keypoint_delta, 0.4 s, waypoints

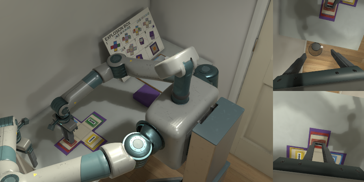R -350 1406 983, 0 100 0, -77 0 64, 31. L -519 1312 799, 0 100 0, 94 0 -34, 110. Base. Camera 1431, 0 73 68, 100 0 0

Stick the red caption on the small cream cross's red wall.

R501498500 L500500500 B500500500
